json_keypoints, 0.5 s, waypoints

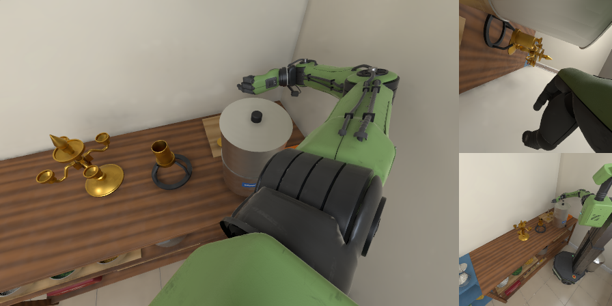R 455 -594 305, 95 -10 -31, 10 99 0, 23, tips 15 20 124, 15 73 125, 6 44 74, -10 40 66. Base. Camera 95 -56 765, 35 -44 -83, -78 -63 0
{"arm": {"points": [341.9, -581.8, 341.5, 453.3, -615.1, 304.6, 457.7, -572.1, 304.5], "thumb": [14.6, 20.1, 124.0], "index": [14.9, 73.0, 125.4], "middle": [6.3, 43.7, 74.3], "ring": [-10.1, 40.2, 66.1]}, "base": [0.0, 0.0, 0.000]}

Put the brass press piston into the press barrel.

{"arm": {"points": [343.1, -582.6, 217.9, 454.7, -614.9, 181.0, 458.8, -571.9, 181.0], "thumb": [14.7, 19.9, 124.0], "index": [15.1, 73.9, 125.3], "middle": [6.2, 43.5, 74.8], "ring": [-10.1, 40.2, 66.6]}}
